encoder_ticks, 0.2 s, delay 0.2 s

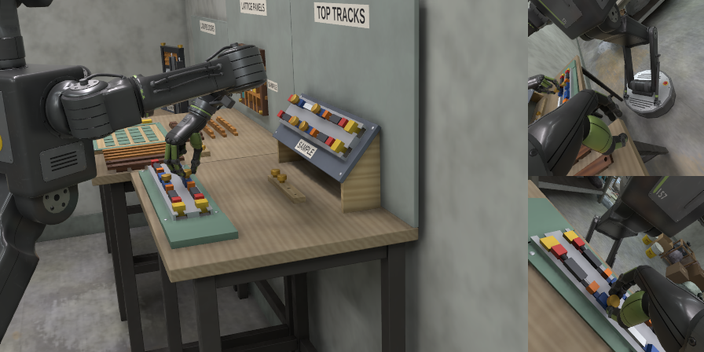R joints 101 32 -110 92 135 -85 -107, 384 -118 69, 0 0 -100, -93 36 0, 17, tips 15 31 124, 24 62 125, 6 63 125, -10 40 59, -21 40 53. L joints 87 62 -91 86 124 -97 -106, 403 321 65, 0 0 -100, 66 75 0, 30, tips 15 -24 124, 24 -69 125, 6 -70 125, -10 -40 66, -21 -39 60. Torso joints 383. Base. Camera -781 -1276 516, 75 59 -28, 60 -80 -6
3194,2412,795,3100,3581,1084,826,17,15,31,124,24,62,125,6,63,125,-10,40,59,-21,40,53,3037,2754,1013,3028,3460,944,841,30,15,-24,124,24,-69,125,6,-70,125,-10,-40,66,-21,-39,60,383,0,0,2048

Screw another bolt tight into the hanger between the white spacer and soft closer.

3258,2575,721,3270,3562,1427,1251,3,17,38,122,23,59,124,6,59,124,-10,41,57,-21,41,51,3036,2753,1012,3027,3460,944,840,30,15,-24,124,24,-69,125,6,-70,125,-10,-40,66,-21,-39,60,384,0,0,2048
